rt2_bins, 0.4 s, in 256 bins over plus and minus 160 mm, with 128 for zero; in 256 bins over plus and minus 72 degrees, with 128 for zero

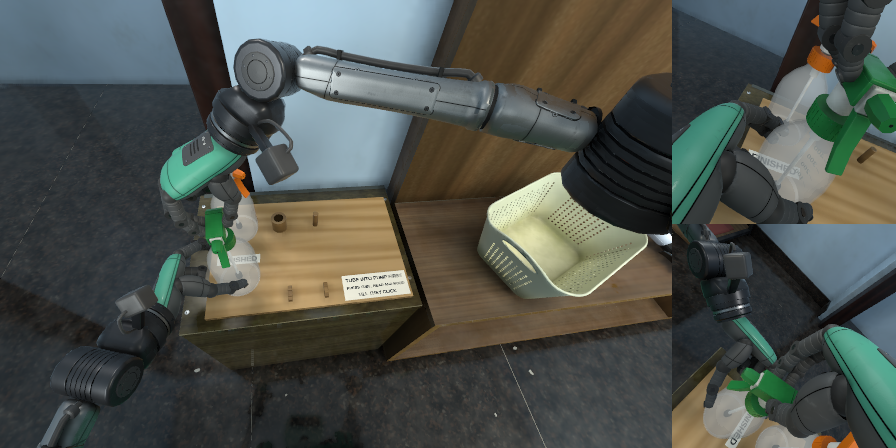R 553 91 636, -1 1 -100, -17 99 1, 17, tips 15 30 124, 23 63 125, 5 62 124, -10 43 56, -22 42 51. L 552 97 509, 38 -76 -53, -89 -46 2, 73, tips 15 -3 124, 23 -92 126, 6 -91 125, -10 -43 55, -22 -42 51. Base. Head -10 25. Camera 307 -16 975, 55 -16 -82, -15 -98 9

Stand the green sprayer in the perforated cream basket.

0 128 128 131 128 128 128 250 128 128 128 128 128 128 128 128 128 128 128 128 128 128 128 127 129 129 128 128 128 30 128 135 128 128 122 128 128 122 128 128 129 130 128 128 130 128 128 128 128 128
